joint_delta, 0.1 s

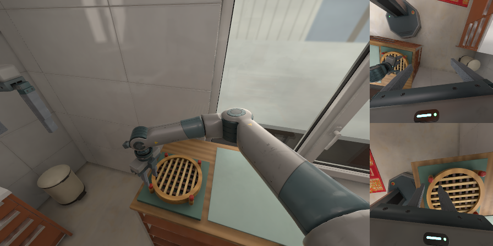R joints 84 0 -99 92 -97 81 38, 515 132 146, 0 0 -100, 82 -57 0, 44. L joints 128 67 -99 109 113 -110 45, 474 426 499, 0 0 -100, 0 100 0, 128. Torso joints 799. Base. Camera 143 -2 739, 80 -6 -59, -7 -100 0

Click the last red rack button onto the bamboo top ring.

R538566523592530525518505 L500499500500500500500500 B500500500
